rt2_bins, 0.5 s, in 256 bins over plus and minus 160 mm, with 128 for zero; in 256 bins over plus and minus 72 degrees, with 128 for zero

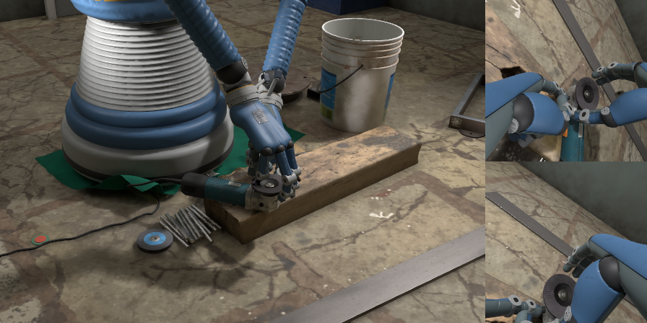R 647 9 187, 0 0 -100, 100 -2 0, 119, tips 26 3 198, 42 147 200, 11 148 200, -19 67 97. L 524 21 174, 14 -96 -26, -67 -29 68, 0, tips 55 -124 151, 50 -175 194, 10 -65 103, -18 -60 95. Camera 1627 -858 976, -68 54 -49, 61 79 1

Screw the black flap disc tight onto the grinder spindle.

0 129 130 127 129 128 174 56 128 128 128 128 128 128 127 127 127 128 127 134 128 128 128 128 128 128 255 128 128 128 128 127 127 128 128 128 128 128 128
